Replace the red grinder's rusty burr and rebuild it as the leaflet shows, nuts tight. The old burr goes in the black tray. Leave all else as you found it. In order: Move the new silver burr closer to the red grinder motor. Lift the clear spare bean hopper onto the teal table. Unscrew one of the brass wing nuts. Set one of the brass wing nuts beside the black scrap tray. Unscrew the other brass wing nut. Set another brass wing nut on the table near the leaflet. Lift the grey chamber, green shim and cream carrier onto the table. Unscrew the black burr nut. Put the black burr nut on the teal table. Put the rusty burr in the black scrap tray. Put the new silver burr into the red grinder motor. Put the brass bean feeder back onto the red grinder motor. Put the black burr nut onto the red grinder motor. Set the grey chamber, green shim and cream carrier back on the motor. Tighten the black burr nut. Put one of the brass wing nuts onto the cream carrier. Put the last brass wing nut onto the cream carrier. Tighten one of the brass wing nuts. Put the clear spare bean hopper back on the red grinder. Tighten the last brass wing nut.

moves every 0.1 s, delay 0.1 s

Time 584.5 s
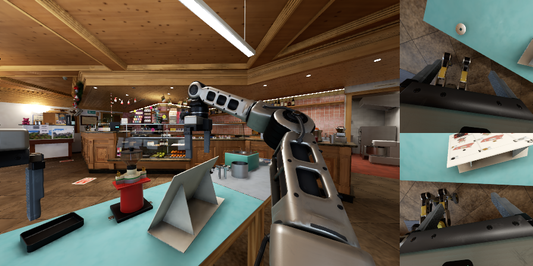C502 R501524368500600500552500585110e552502329 L431534288500600500552500585110e420511225 E440501

hold
E509507
E532524
E564548
E598573
E624592
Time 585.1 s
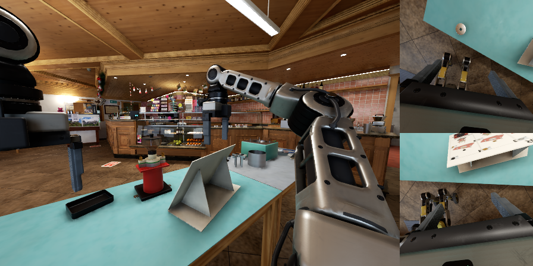C509 R524521365500600500565500576110e568499319 L442531298500600500565500576110e420509237 E450508

E638602
E639603
E626593
E601575
E565548
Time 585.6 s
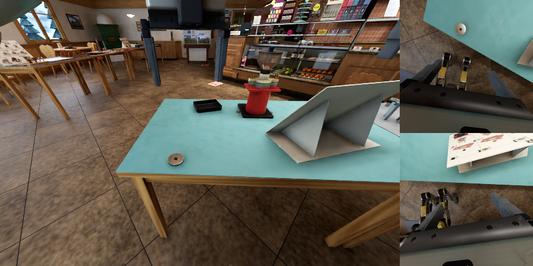C539 R607509317500600500599500515110e610488253 L501520320500600500599500515110e445497287 E490539

hold
hold
hold
hold
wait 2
L497512505500503500462e492501502
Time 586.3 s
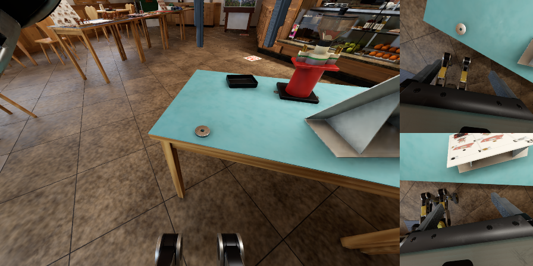C546 R620507299500600500600500498110e613485236 L516517319500600500600500499110e456495297 E500546

L494526510500506500500e485502503
L490539515500508500500e480504504
L488546517500510500500e479509507
L487550519500511500500e481518510
L487550519500511500500e484524512
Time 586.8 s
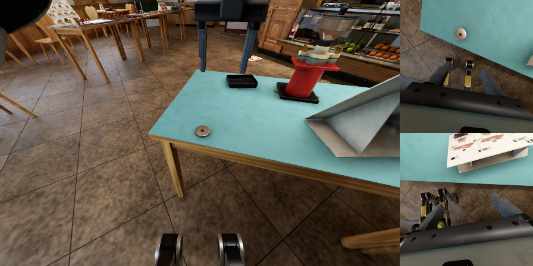C546 R620507299500600500600500498110e613485236 L513533325500600500599500487072e448497299 E500546

L488550519500511500500e486527511
L488550519500511500500e488526510
L488551519500511500500e490527509
L489551517500510500500e491531508
L492552512500507500500
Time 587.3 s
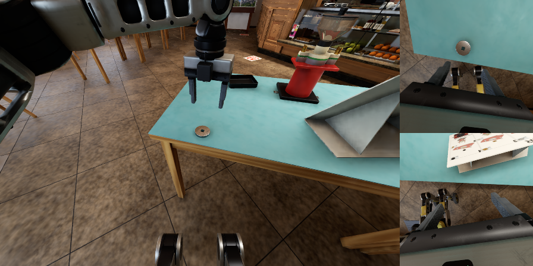C546 R620507299500600500600500498110e613485236 L506561336500600500594500466072e441511305 E500546

L495551508500504500500
L497541504
L499530502
L500515501
L500505500
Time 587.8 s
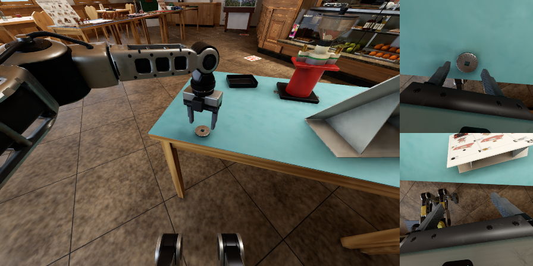C546 R620507299500600500600500498110e613485236 L503585340500600499591500459072e439525307 E500546

hold
hold
L500506500
L501513500
L501516500
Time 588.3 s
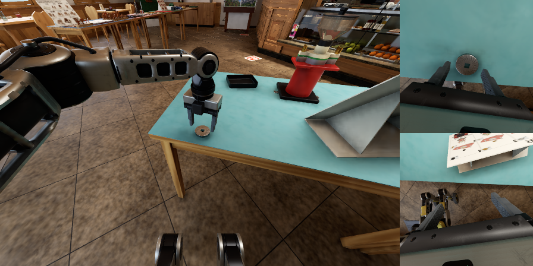C546 R620507299500600500600500498110e613485236 L503587340500600500591500460072e439526308 E500546

L501513500
L500507499
L500502500
L500500500
hold
L500500500501500500460
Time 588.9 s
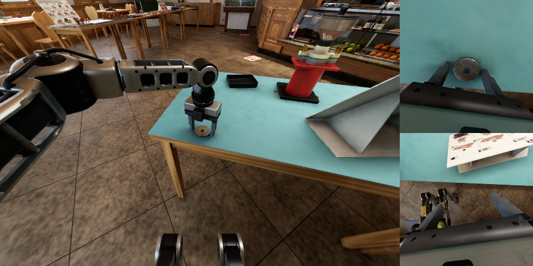C546 R620507299500600500600500498110e613485236 L504592340500600500591500460072e440529308 E500546

L500500500501500500460
L500500500500500500460
L500500500500500500490
L500500500500500500490
L500500500500500500490
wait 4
L499487500e498490499
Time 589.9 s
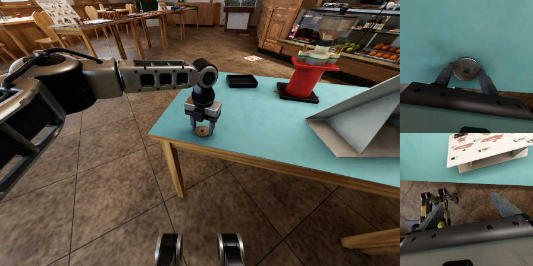C546 R620507299500600500600500498110e613485236 L504592340500600500591500460057e440529308 E500546

L497474499e495483498
L486465493500497499500
L474465487500494500500
L463471483500491500500
L458480479499490500500
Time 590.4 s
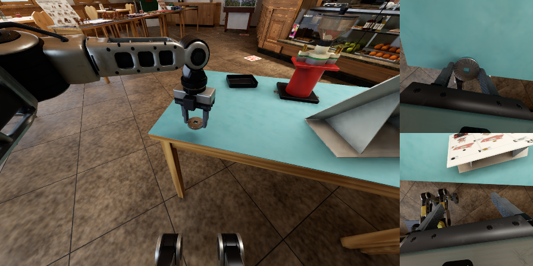C546 R620507299500600500600500498110e613485236 L496578336500600501594500465057e432521306 E500546

L454485477499489500500e453490482
L454486477499489500500e454489478
L454486477499489500500
L454486477499489501500
L454485478500489501500
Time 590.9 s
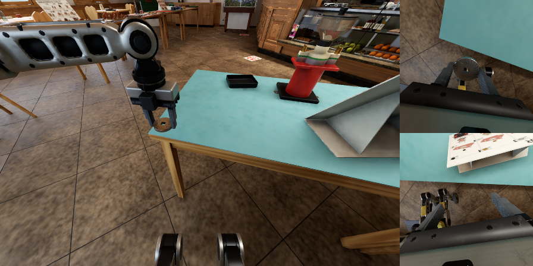C546 R620507299500600500600500498110e613485236 L471570324501600501599499485057e407516296 E500546

L454485478500489500500
L454485478499489500500
L456486478499489501500
L465489482499492501500
L476492488500494500500
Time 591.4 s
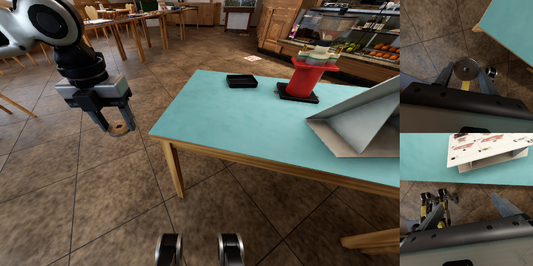C546 R620507299500600500600500498110e613485236 L447562313500600501600500505057e387517278 E500546

L487496494
hold
hold
hold
R500498500 L500498500e501495500
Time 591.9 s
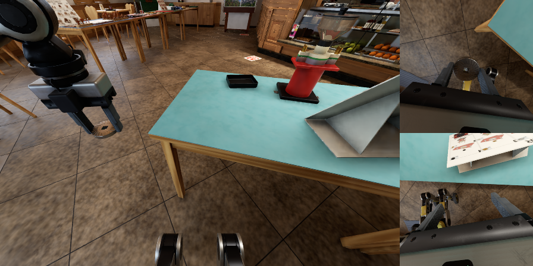C546 R620507299500600500600500498110e613485236 L442561311500600500600500508057e382518272 E500546

R500494500e500494500 L500493500e501490499
R500487500e500488500 L500487500e500485500
R500481500e500481500 L500481500e500481500
R500476500e499477500 L500475500e501477501
R500474500e498476501 L500473500e501477501
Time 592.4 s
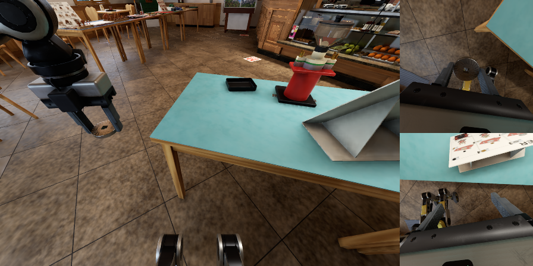C546 R620506299500600500600500498110e613486236 L442560311500600500600500508057e382518272 E500546

R500475500e498477501 L500474500e501477501
R500477500e499478500 L500477500e500478500
R500479500e500479500 L500479500e500479500
R500480500e500480500 L500480500e500479500
R500481500e500480500 L500480500e500480500
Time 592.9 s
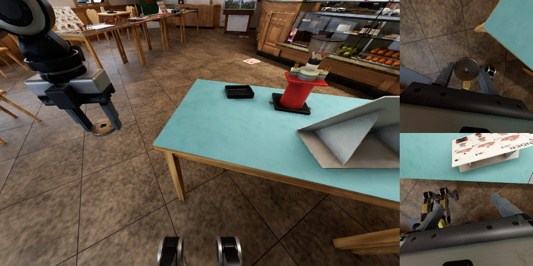C546 R620505299500600500600500498110e612485236 L442559311500600500600500508057e382518272 E500546

R500481500e501480499 L500480500e500480500
R500479499e501479499 L500479500e500479500
R501478499e500479500 L500478500e500478500
R500480500e500480500 L500479500e500479500
R500482500e501481500 L500482500e500480500
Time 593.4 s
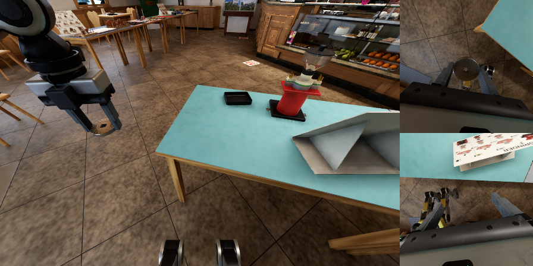C546 R620505299500600500600500498110e612485236 L442559311500600500600500508057e382518272 E500546

R500487500e503483498 L500486500e500482500
R500493500 L500493499
hold
hold
hold
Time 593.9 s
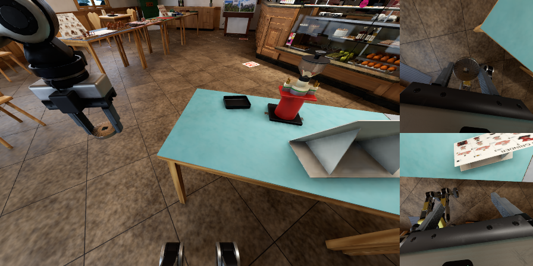C546 R620507299500600500600500498110e613485235 L442561311500600500600500508057e382517272 E500546

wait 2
R501500500
R502502498500501501500
R504504496500502502500
R505505494501503502500
R507507492501504503500
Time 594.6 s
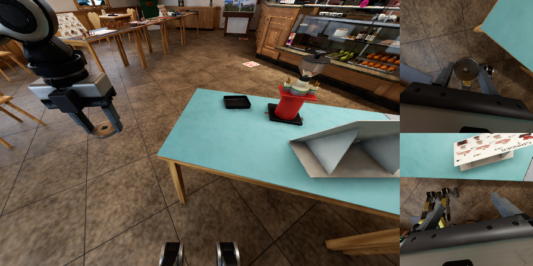C546 R621508298499600500600501497110e614486235 L442561311500600500600500508057e382517272 E500546

R508510490501505505500 L500499500
R508513489501506506500e510513487
R508516488501506507500e510515486
R506519488501505508500e511519486
R504522490501505509500
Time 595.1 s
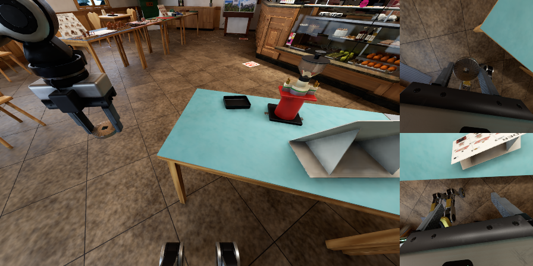C546 R625514293489599503599511487110e619493229 L442561311500600500600500508057e382517272 E500546

R502524492500505509500
R498526495499505510500
R493528498499503511500
R488528502500501511500
R483527506499500511500e509534504
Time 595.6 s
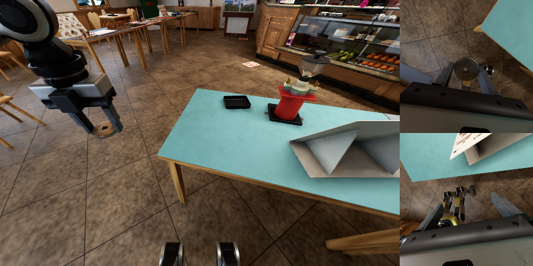C546 R625528289471596505593529479110e626509224 L442561311500600500600500508057e382517272 E500546

R478525509498499510500e508534511
R474524513497499509500e506532516
R470521516497499507500e505529521
R466517517497498506500e502527526
R462511518497497504500e500524531
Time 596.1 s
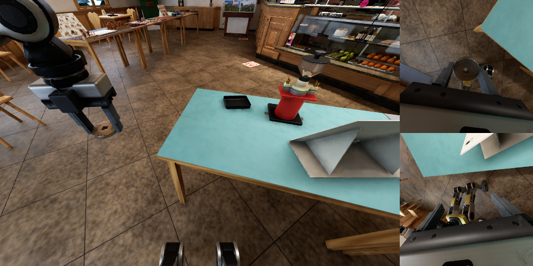C546 R612541295455589502587544478110e630526231 L442561311500600500600500508057e382517272 E500546

R459507519497496502500e497518534 Le501498500
R457503518497494499500e495510536
R454498517498493497500e492505539
R455495514499494496500e491498537
R458494510500494494500e490494533
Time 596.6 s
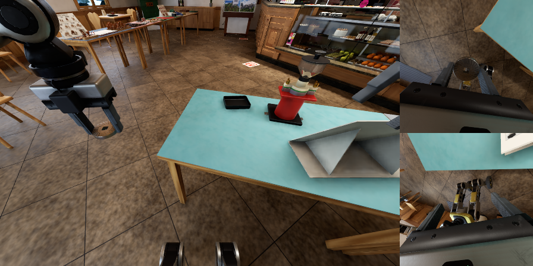C546 R590545305454589492588544484110e627535250 L442561311500600500600500508057e382517272 E500546

R460491507501494492500e487490533 Le500501500
R462490505502495491500e486486530
R465490503502496490500e486483526
R469491501503497490500e485481524
R473491500504497489500e485479520
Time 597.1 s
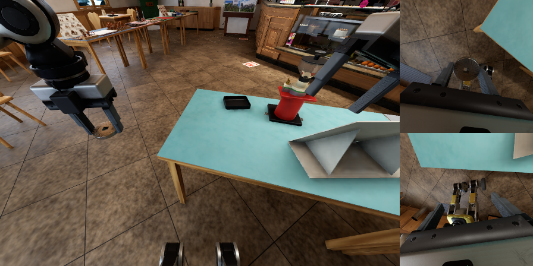C546 R568541309470595490595529494110e621529267 L442561311500600501600500508057e382517272 E500546

R476492498504498489500e486478516
R480493497504499490500e487480513
R484493498504499491500e488480510
R487494498503499492500e489482508
R489496498503500494500e491486506
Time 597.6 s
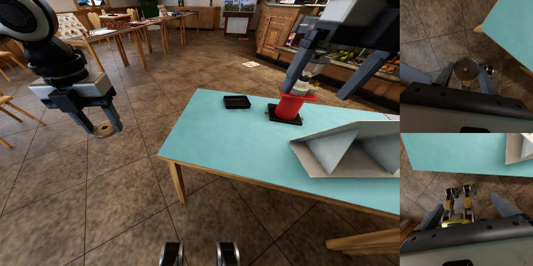C546 R556536309490599496600509498110e613517276 L442561311500600500600500508057e382517272 E500546

R492497498503500495500e493490504
R495497498502500496500e495493503
R497498499501500497500e496494502
hold
hold
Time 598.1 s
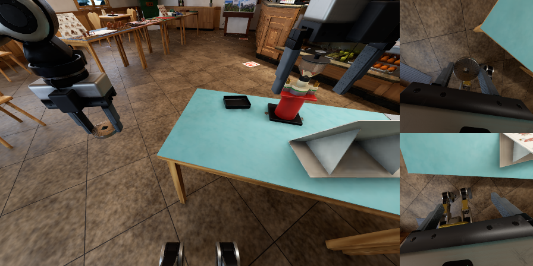C546 R552534308500600500600500498110e609511279 L442561311500600500600500508057e382517272 E500546

hold
B500500502
B500500506
B500500513
B500500520
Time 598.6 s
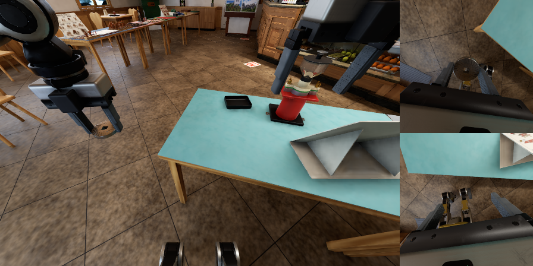C546 R552534308500600500600500498110e609511278 L442561311500600500600500508057e382517272 E500546

R499500500 B500500527
B500500533
B500500539
B500500544
L499499499 B500500550
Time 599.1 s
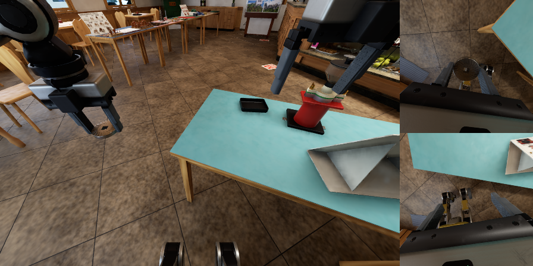C546 R552534308500600500600500498110e610511277 L442561311500600500600500508057e383517274 E500546

B500500555
B500500560
B500500565
R499500500 B500500569
B500500572
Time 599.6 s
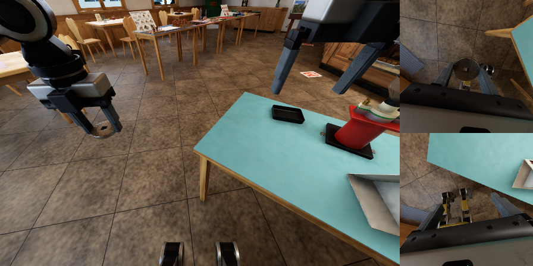C546 R552534308500600500600500498110e611511276 L442561311500600501600500508057e383517275 E500546

B500500575
B500500578
B500500581
B500500583
B500500584
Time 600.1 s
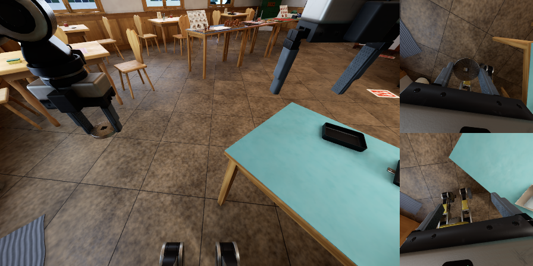C546 R552534308500600500600500498110e611511275 L442561311500600501600500508057e384517275 E500546

B500500584
B500500584
B500500584
B500500583
B500500581
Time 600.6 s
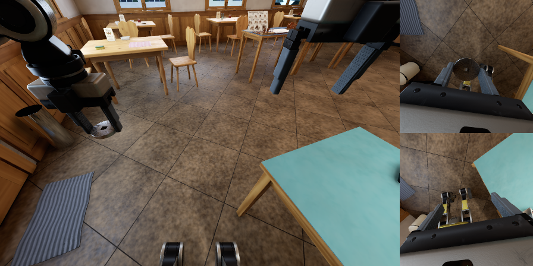C546 R552534308500600500600500498110e611511275 L442561311500600501600500508057e384517275 E500546

B500500579
B500500577
B500500575
B500500571
B500500567
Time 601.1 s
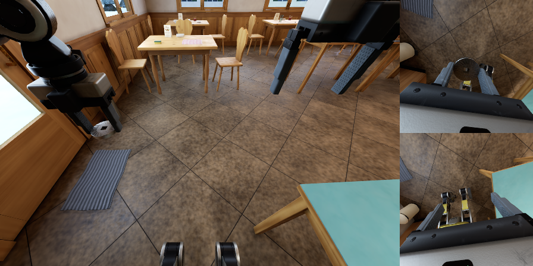C546 R552534308500600500600500498110e611511276 L442561311500600501600500508057e383517275 E500546

B500500563
B500500558
B500500553
R501500500 B500500548
B500500542
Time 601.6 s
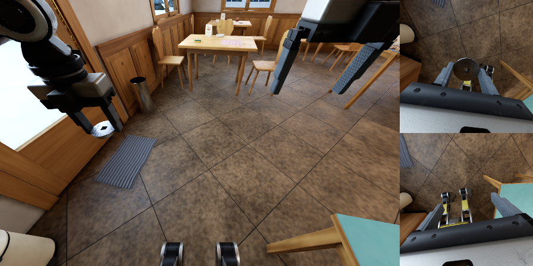C546 R552534308500600500600500498110e610511277 L442561311500600501600500508057e383517274 E500546

B500500536
B500500530
L501500501 B500500524
R501500499 B500500517
B500500511
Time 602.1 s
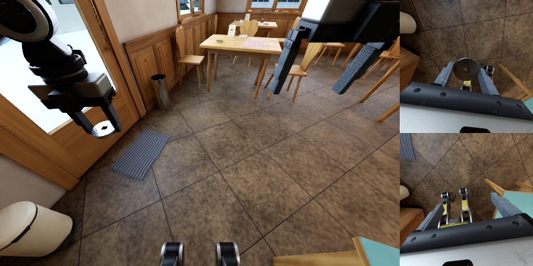C546 R552534308500600500600500498110e610511278 L442561311500600500600500508057e382517272 E500546

hold
B502500499
B506500495
B510500492
B514500489
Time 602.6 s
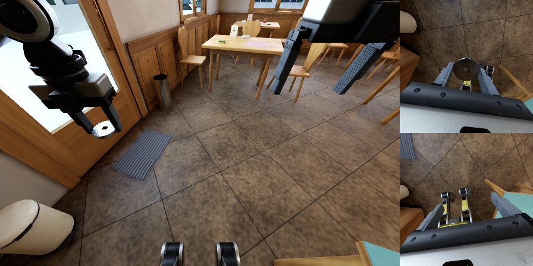C546 R552534308500600500600500498110e609511279 L442561311500600501600500508057e382517271 E500546

B518500486
B521500483
B525499479
L501499500 B529499476
B533499474
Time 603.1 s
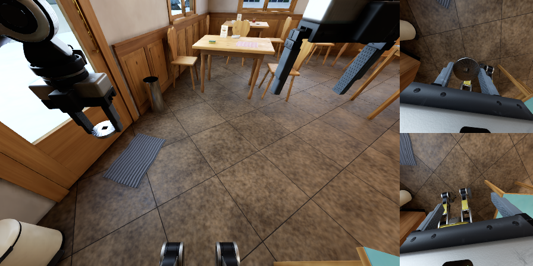C546 R552534308500600500600500498110e609511278 L442561311500600501600500508057e382517269 E500546

B537499471
B540499468
R501500500 B543499465
B547498462
B550498459
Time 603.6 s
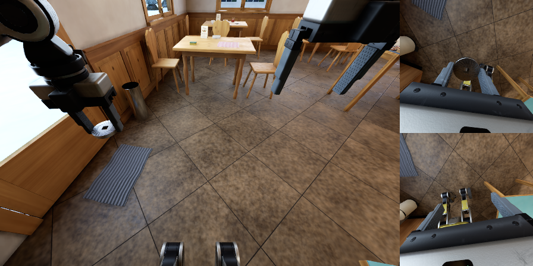C546 R552534308500600500600500498110e609511278 L442561311500600500600500508057e382517268 E500546

B553498457
B555498455
B558498453
B560497451
L501500501 B563497449
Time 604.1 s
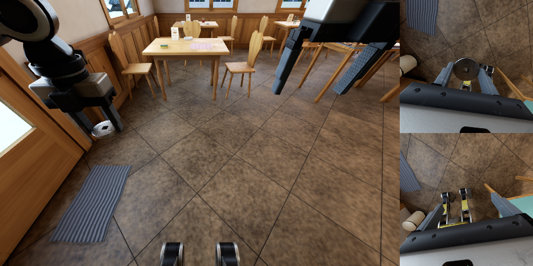C546 R552534308500600500600500498110e608511277 L442561311500600500600500508057e381517267 E500546

B565497448
B567497446
B569496444
L500499500 B570496443
B572496442
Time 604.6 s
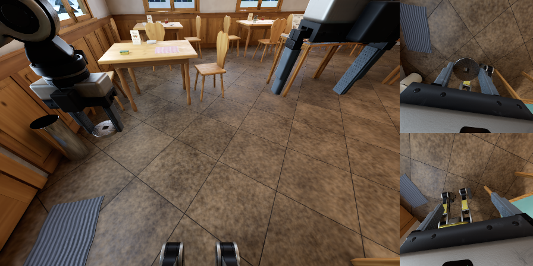C546 R552534308500600500600500498110e608511277 L442561311500600500600500508057e381517266 E500546

B573496441
B574496440
B574496440
B575496439
B575496439
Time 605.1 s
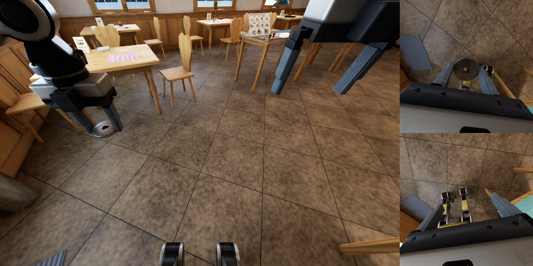C546 R552534308500600500600500498110e608511277 L442561311500600500600500508057e381517265 E500546

R501501500 B575496439
B575496439
B575495439
B575495439
B574496440
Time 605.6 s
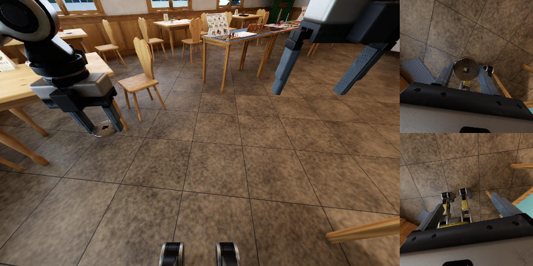C546 R552534308500600500600500498110e608511277 L442561311500600500600500508057e381517265 E500546

B573497441
B571497442
B570496443
B568496445
B567497446
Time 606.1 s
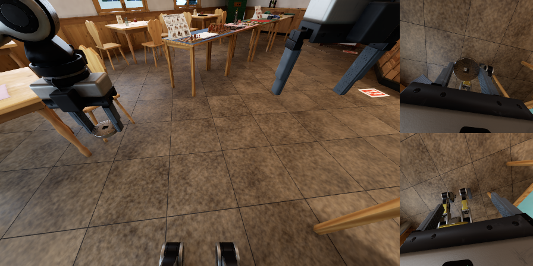C546 R552534308500600500600500498110e608511277 L442561311500600500600500508057e381517266 E500546

B565497447
B563497449
B560497452
B558498453
B555498455
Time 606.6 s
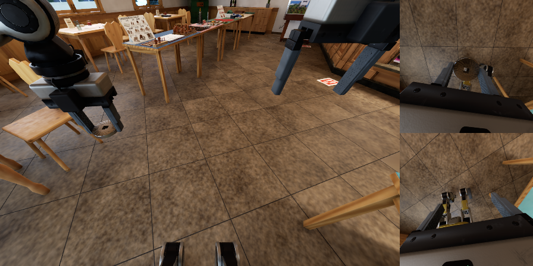C546 R552534308500600500600500498110e608511277 L442561311500600500600500508057e381517267 E500546

B552498458
B549498460
B546498462
B543499465
B540499468
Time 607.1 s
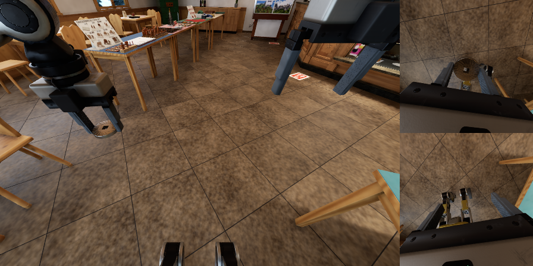C546 R552534308500600500600500498110e609511277 L442561311500600500600500508057e382517268 E500546

B536499471
B532499474
L500499499 B529500477
R499499500 B525500480
B521500483
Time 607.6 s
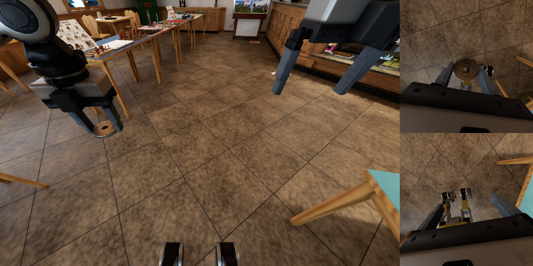C546 R552534308500600500600500498110e609511278 L442561311500600500600500508057e382517270 E500546

L500499499 B517499486
B513500489
B509500492
B505500496
hold
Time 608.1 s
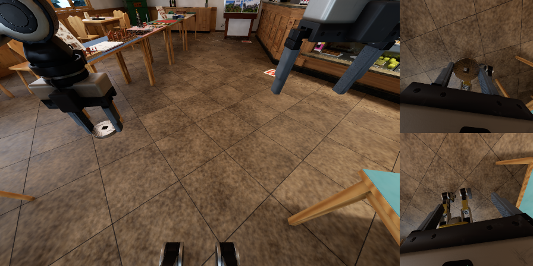C546 R552534308500600500600500498110e609511278 L442561311500600500600500508057e382517271 E500546

hold
hold
hold
hold
B501500499
B504500498
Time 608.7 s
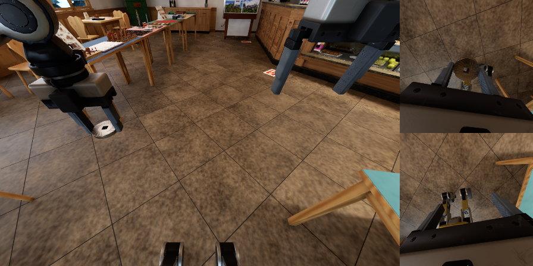C546 R552534308500600500600500498110e609511279 L442561311500600500600500508057e382517272 E500546

B508500496
B511500493
B514500491
B518500490
B521500488
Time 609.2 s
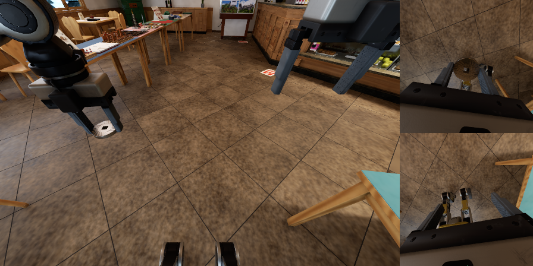C546 R552534308500600500600500498110e609511278 L442561311500600501600500508057e382517271 E500546

B524499485
B528499483
B531500482
B534500480
R500500500 B536499478
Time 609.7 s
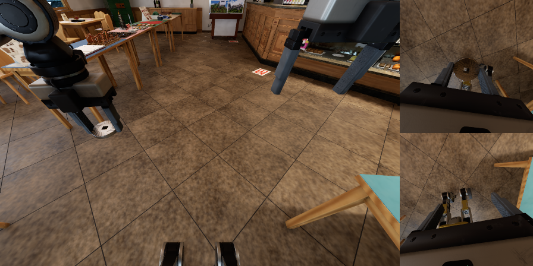C546 R552534308500600500600500498110e609511278 L442561311500600500600500508057e382517269 E500546

B539499476
B543499475
B546499473
B548499472
B550499470
